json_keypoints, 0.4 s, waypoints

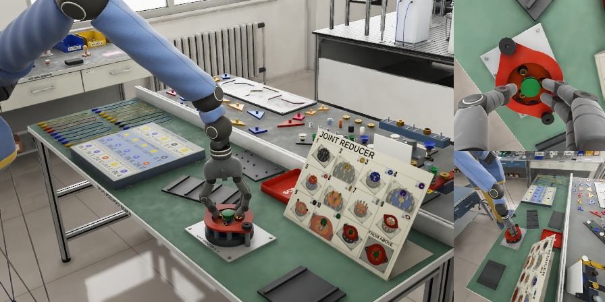R 123 -938 94, 2 -3 -100, 42 -91 4, 46, tips 0 -35 177, 15 34 178, -15 33 178. Base. Camera -1157 -1422 905, 85 32 -41, 32 -94 -6
{"arm": {"points": [121.0, -933.8, 213.5, 109.3, -907.6, 92.4, 137.2, -967.5, 94.8], "thumb": [0.0, -35.2, 176.7], "index": [15.2, 33.5, 177.9], "middle": [-15.2, 33.4, 178.2]}, "base": [0.0, 0.0, 0.000]}

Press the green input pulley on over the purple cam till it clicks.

{"arm": {"points": [118.4, -912.2, 283.7, 101.7, -875.6, 162.2, 139.4, -956.1, 165.3], "thumb": [0.0, -47.2, 176.7], "index": [15.2, 45.6, 177.9], "middle": [-15.2, 45.4, 178.2]}}
